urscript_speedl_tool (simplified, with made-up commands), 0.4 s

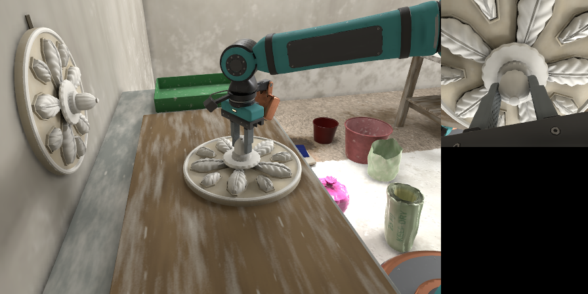R 42 404 701, 0 100 0, -61 0 79, 37. Camera 488, -2 50 86, 100 4 0

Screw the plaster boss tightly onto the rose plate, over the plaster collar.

speedl(in_tool([0.000, -0.002, 0.001, 0.00, 0.00, 1.39]), a=5)
rq_move(192)
